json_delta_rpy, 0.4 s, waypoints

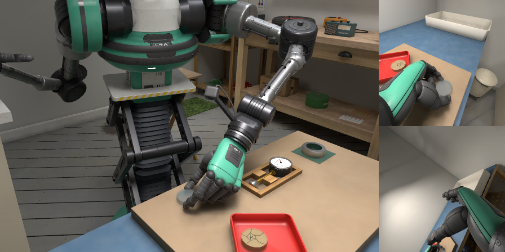R 318 -385 1099, 70 71 10, 71 -70 4, 96, tips 15 -12 123, 21 106 124, 4 106 125, -13 107 122, -28 104 102. L 544 -85 860, -27 -57 -78, -90 43 1, 23, tips 16 -20 124, 15 -73 125, 6 -44 69, -10 -40 61, -21 -40 55. Base. Camera 1026 -291 1248, -84 36 -41, 39 92 1

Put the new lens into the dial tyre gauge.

{"right": {"position": {"x": 0.0, "y": 0.0, "z": 0.2}}, "left": {"position": {"x": -4.7, "y": 36.8, "z": 46.3}, "rotation": {"roll": 0.8, "pitch": 0.4, "yaw": 13.6}, "grip": 0.09, "thumb": {"thumb_x": -0.1, "thumb_y": -6.8, "thumb_z": -1.0}, "index": {"index_x": 0.8, "index_y": 7.2, "index_z": -1.0}, "middle": {"middle_x": 0.0, "middle_y": -0.1, "middle_z": -4.9}, "ring": {"ring_x": 0.0, "ring_y": -1.0, "ring_z": -3.9}, "little": {"little_x": -0.3, "little_y": -1.2, "little_z": -2.7}}, "base": {"forward": 0.1, "left": -0.1, "turn_left": 0.0}}
